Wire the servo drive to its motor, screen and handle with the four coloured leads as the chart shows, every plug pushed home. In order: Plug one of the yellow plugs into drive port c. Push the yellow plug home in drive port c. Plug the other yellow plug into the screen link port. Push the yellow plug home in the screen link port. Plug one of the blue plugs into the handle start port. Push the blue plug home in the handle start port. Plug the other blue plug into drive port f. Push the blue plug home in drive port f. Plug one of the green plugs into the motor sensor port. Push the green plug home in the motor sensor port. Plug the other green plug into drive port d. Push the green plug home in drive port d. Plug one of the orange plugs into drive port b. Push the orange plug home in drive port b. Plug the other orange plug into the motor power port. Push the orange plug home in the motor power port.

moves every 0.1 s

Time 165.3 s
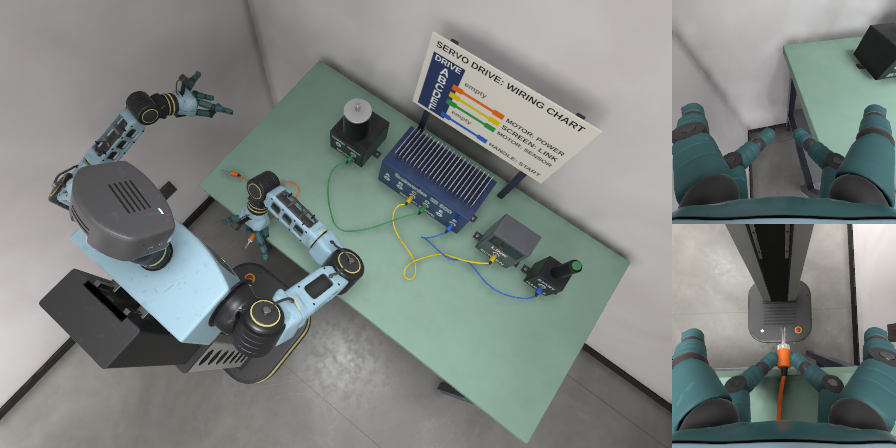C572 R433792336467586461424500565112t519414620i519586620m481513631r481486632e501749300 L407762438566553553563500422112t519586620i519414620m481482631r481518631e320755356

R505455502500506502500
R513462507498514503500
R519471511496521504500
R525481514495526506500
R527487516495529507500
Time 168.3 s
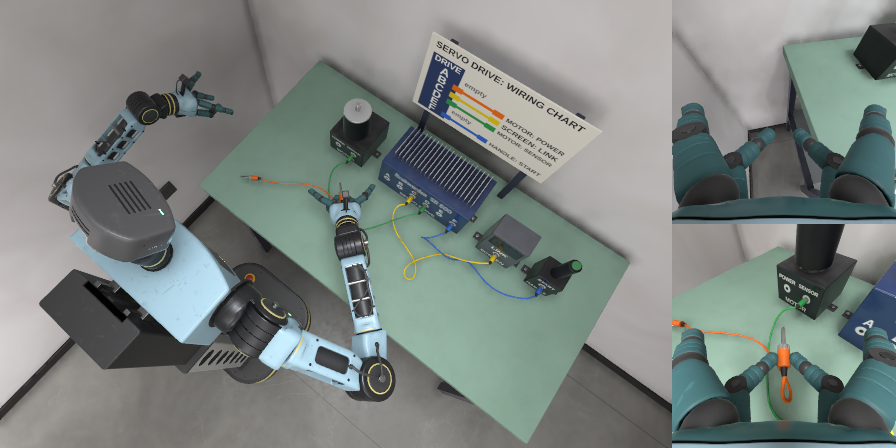C572 R505768360497552585600501503112t519414620i519586620m481513631r481486632e515739237 L407762438566553553563500422112t519586620i519414620m481482631r481518631e320755356

R541506492501532499500
R542506491501532499500e483527500
R542506491501533499500e481530504
R542507491501533499500e480531510
R541509493501532499500e479533515
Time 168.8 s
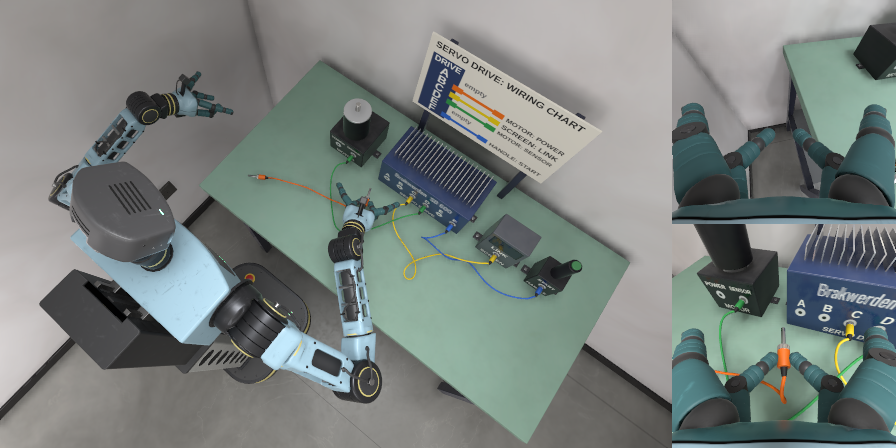C572 R523770357534550580592501460112t519414620i519586620m481513631r481486632e508749237 L407761438566553553563500422112t519586620i519414620m481482631r481518631e320755356

R537514499501526499500
R532520506500519499500
R525524511500511499500
R518524514500506500500
R510517510
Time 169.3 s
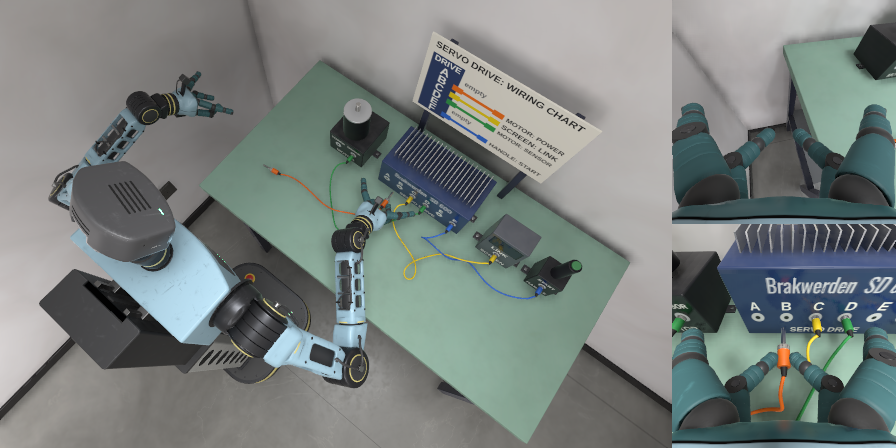C572 R536778359553549569579501439112t519414620i519586620m481513631r481486632e502759245 L407762438566553553563500422112t519586620i519414620m481482631r481518631e320755356

R504510505
hold
hold
hold
hold
R502499501499501499500
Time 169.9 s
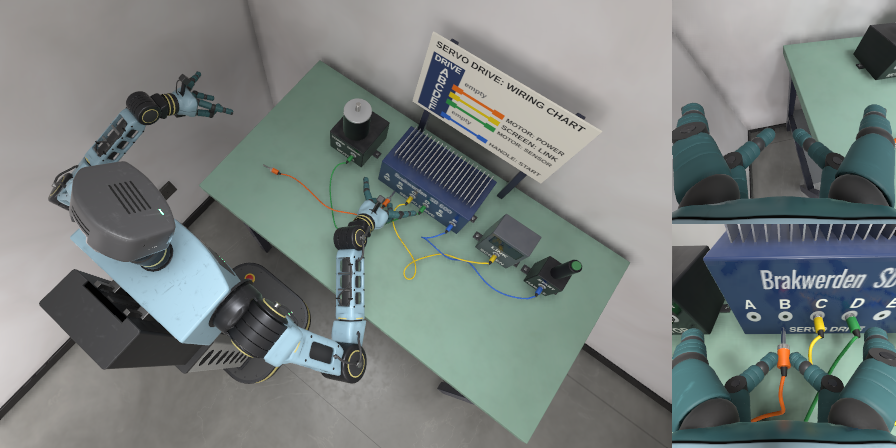C572 R537780360554549568578501438112t519414620i519586620m481513631r481486632e501760247 L407762438566553553563500422112t519586620i519414620m481482631r481518631e320755356

R504499502499502499500
R505498503499502499500
R505499503
R505499504
R504499505500501500500
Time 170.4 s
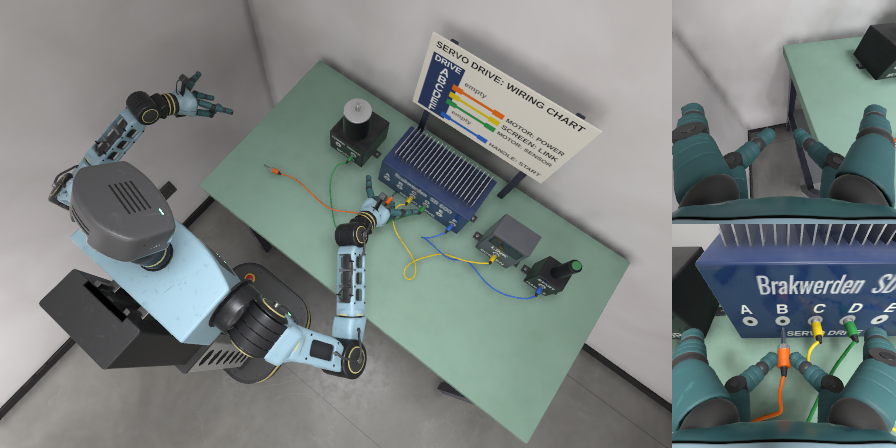C572 R539780362556550567577499436112t519414620i519586620m481513631r481486632e502761249 L407762438566553553563500422112t519586620i519414620m481482631r481518631e320755356

R504499505
R504500505
R504500505
R504499505
R504499504e504498505
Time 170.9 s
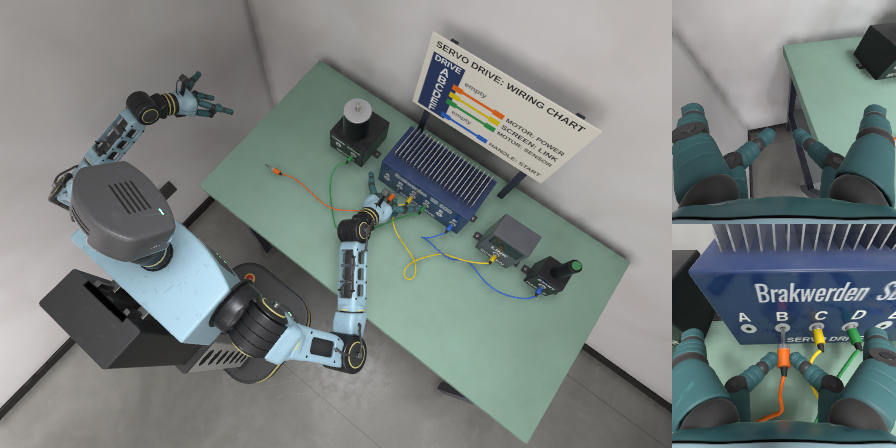C572 R541780364556550566577499436112t519414620i519586620m481513631r481486632e502762252 L407762438566553553563500422112t519586620i519414620m481482631r481518631e320755356

R504499504
R505500504
R505500505
R504500505
R505499505
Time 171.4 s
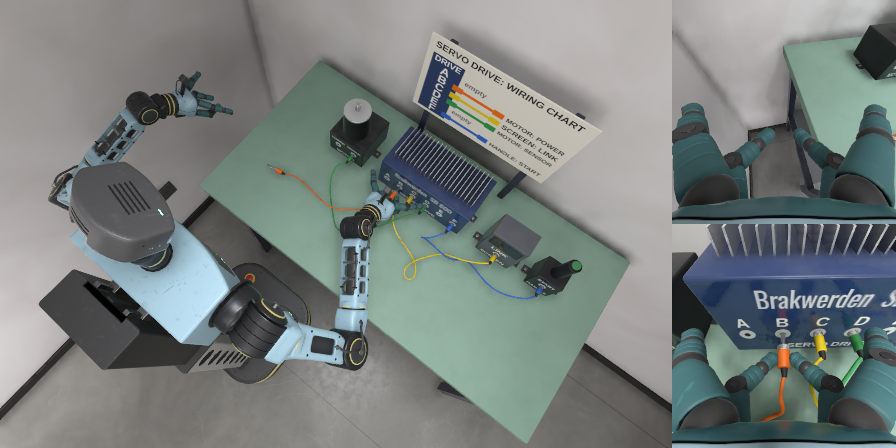C572 R543780366556550566577499436112t519414620i519586620m481513631r481486632e503761254 L407761438566553553563500422112t519586620i519414620m481482631r481518631e320755356

hold
R503500503
hold
hold
R501500500
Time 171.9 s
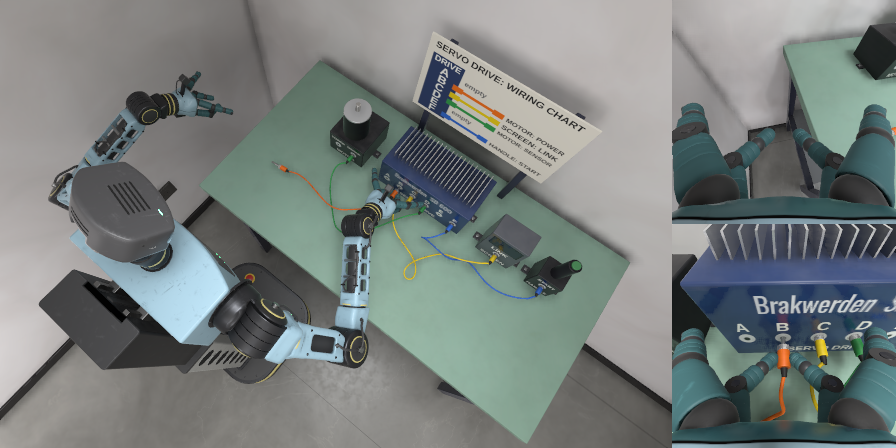C572 R544780367556550566577499436112t519414620i519586620m481513631r481486632e503761255 L407762438566553553563500422112t519586620i519414620m481482631r481518631e320755356

hold
hold
hold
hold
hold
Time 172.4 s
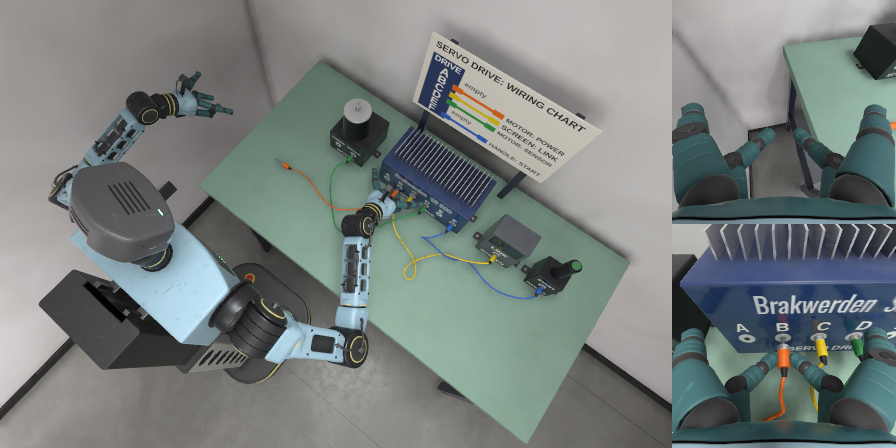C572 R544780367556550566577499436112t519414620i519586620m481513631r481486632e503761255 L407762438566553553563500422112t519586620i519414620m481482631r481518631e320755356

hold
hold
hold
hold
hold
